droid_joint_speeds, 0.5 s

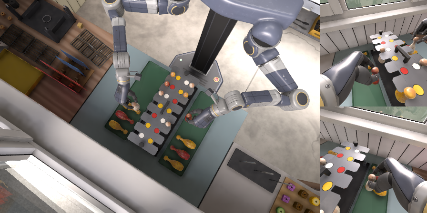R joints 52 87 -84 91 80 -51 51, 586 -150 165, 0 46 -89, 100 -1 0, 9, tips 15 28 124, 15 61 126, 7 44 65, -10 42 58, -22 41 52. L joints 60 79 -80 113 70 -59 63, 492 118 169, 0 -51 -86, -100 1 0, 8, tips 15 -30 125, 15 -63 126, 7 -44 64, -10 -42 58, -22 -41 52. Torso joints 509. Base. Camera 706 85 1135, -18 -12 -98, -52 85 0

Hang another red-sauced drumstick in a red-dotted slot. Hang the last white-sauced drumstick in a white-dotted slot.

[-0.57, -0.04, 0.17, -0.96, 0.38, 0.04, -0.55, 1.00, 0.000, 0.000, 0.000, 0.000, 0.000, 0.000, 0.000, 0.000, 0.000, 0.000, 0.000, 0.000, 0.000, 0.000, 0.000, 0.02, -0.05, 0.02, 0.19, -0.09, -0.01, 0.23, 1.00, 0.000, 0.000, 0.000, 0.000, 0.000, 0.000, 0.000, 0.000, 0.000, 0.000, 0.000, 0.000, 0.000, 0.000, 0.000, 0.001, 0.000, 0.000, 0.000]
